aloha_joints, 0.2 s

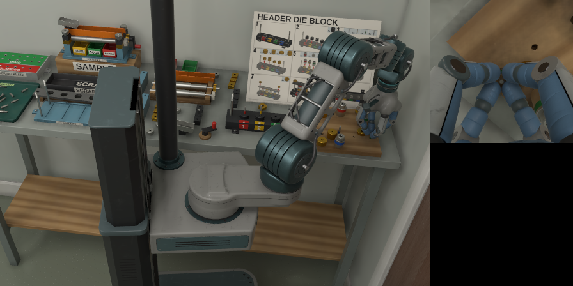R joints 2 -40 32 86 0 63 -48, 569 265 48, 0 0 -100, 7 100 0, 10, tips 0 -15 157, 14 0 158, 0 14 158, -15 0 158. Torso joints 544. Base. Camera -25 -837 963, 7 75 -65, 100 -7 3
[0.034, -0.703, 0.551, 1.501, 0.003, 1.094, -0.833, 0.06, 0.000, -0.015, 0.157, 0.014, 0.000, 0.158, 0.000, 0.014, 0.158, -0.015, 0.000, 0.158, 0.544, 0.000, 0.000, 0.000]

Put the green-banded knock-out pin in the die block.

[0.036, -0.706, 0.556, 1.508, 0.003, 1.080, -0.833, 0.01, 0.000, -0.010, 0.157, 0.009, 0.000, 0.158, 0.000, 0.008, 0.157, -0.010, 0.000, 0.158, 0.544, 0.000, 0.000, 0.000]
